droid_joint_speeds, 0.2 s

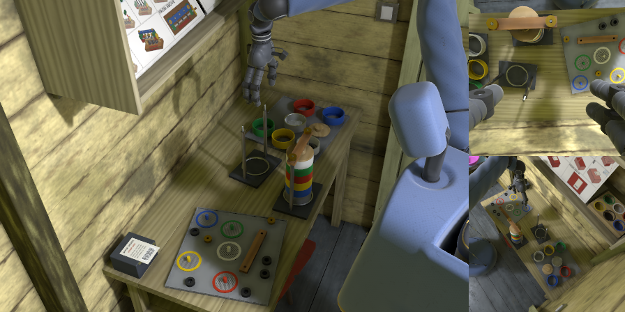R joints 152 20 -128 103 -68 53 59, 680 -96 513, -1 1 -100, -24 97 1, 103, tips 0 -65 177, 15 61 178, -15 61 178. Torso joints 637. Base. Camera -272 932 1432, 56 -52 -65, -71 -70 -5

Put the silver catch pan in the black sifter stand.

[-0.21, 0.28, -0.06, 0.04, -0.13, -0.32, -0.51, 0.31, 0.000, 0.000, 0.000, 0.000, 0.000, 0.000, 0.000, 0.000, 0.000, 0.001, 0.000, 0.000, 0.00]
